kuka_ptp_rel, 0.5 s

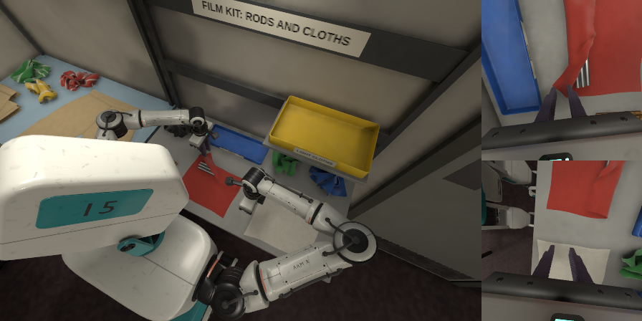R joints 118 46 -117 129 102 -74 -12, 338 -176 112, -1 -1 -100, 100 -1 -1, 37. L joints 92 30 -100 84 -87 81 -37, 518 149 54, 0 0 -100, -100 1 0, 27. Torso joints 326. Base. Camera 77 -259 973, 44 22 -87, 43 -90 -1

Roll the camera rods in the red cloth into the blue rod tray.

R: PTP_REL {A1 -0.03, A2 0.02, A3 -0.01, A4 -0.05, A5 -0.01, A6 0.00, A7 -0.07}
L: PTP_REL {A1 -3.02, A2 -1.05, A3 -1.00, A4 -2.62, A5 -1.86, A6 -2.69, A7 -1.19}
